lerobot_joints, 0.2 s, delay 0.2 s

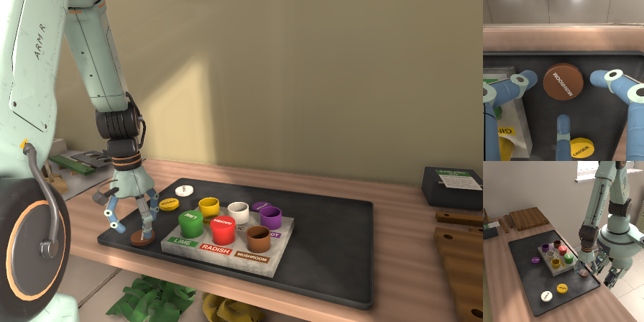R joints -26 22 124 -8 27 -26, 342 176 890, 1 -1 -100, 50 87 0, 69, tips 0 -42 147, 37 22 147, -37 22 147. Torso joints 278. Base. Camera -128 -295 1267, 86 37 -35, 38 -92 -5
{"j1.pos": -26.2, "j2.pos": 22.2, "j3.pos": 123.8, "j4.pos": -8.4, "j5.pos": 27.2, "j6.pos": -26.4, "grip.pos": 49, "thumb_x.pos": 0.0, "thumb_y.pos": -42.4, "thumb_z.pos": 146.6, "index_x.pos": 36.9, "index_y.pos": 21.7, "index_z.pos": 146.8, "middle_x.pos": -37.1, "middle_y.pos": 21.5, "middle_z.pos": 146.9, "t1.pos": 277.7, "forward.pos": 0.0, "left.pos": 0.0, "turn_left.pos": 0.0}

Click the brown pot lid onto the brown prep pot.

{"j1.pos": -25.9, "j2.pos": 22.6, "j3.pos": 124.2, "j4.pos": -8.1, "j5.pos": 26.0, "j6.pos": -27.0, "grip.pos": 49, "thumb_x.pos": 0.0, "thumb_y.pos": -43.0, "thumb_z.pos": 146.1, "index_x.pos": 37.4, "index_y.pos": 21.8, "index_z.pos": 146.1, "middle_x.pos": -37.5, "middle_y.pos": 22.2, "middle_z.pos": 146.4, "t1.pos": 277.7, "forward.pos": 0.1, "left.pos": 0.0, "turn_left.pos": 0.0}
